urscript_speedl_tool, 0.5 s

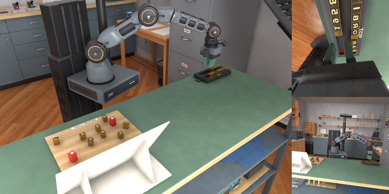R 343 511 1201, 4 100 4, 63 0 -78, 25. Base. Camera 1442, -1 51 86, 100 2 0

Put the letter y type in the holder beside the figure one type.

speedl(in_tool([-0.268, 0.016, -0.050, 0.08, 0.16, -0.83]), a=5)
rq_move(188)
set_base([0.000, 0.000, 0.000])
